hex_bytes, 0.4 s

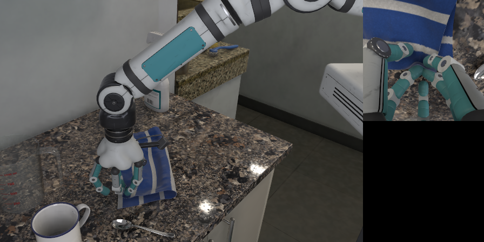R -119 561 618, 0 100 0, -65 0 -76, 38, tips 0 -38 147, 12 -4 148, 1 5 143, -22 30 146, -6 -4 144. Camera 583, 2 51 86, 100 -4 0

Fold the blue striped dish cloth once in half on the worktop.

8A182F734800800800C76800800800800800800800800800800800800800800800
